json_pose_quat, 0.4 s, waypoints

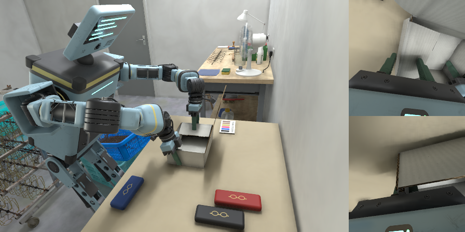R 515 -71 842, 33 -1 -95, 3 100 0, 9. L 546 151 900, 0 -17 -99, -2 -99 17, 56. Base. Camera 756 -799 1452, -29 85 -45, 96 28 -8
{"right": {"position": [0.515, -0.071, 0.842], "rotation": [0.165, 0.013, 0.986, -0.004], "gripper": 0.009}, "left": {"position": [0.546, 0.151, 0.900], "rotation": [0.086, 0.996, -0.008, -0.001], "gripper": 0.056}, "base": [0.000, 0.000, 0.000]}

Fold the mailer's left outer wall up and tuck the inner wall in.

{"right": {"position": [0.514, -0.072, 0.832], "rotation": [0.172, 0.010, 0.985, -0.007], "gripper": 0.000}, "left": {"position": [0.547, 0.152, 0.855], "rotation": [0.008, 0.999, -0.007, 0.034], "gripper": 0.055}}
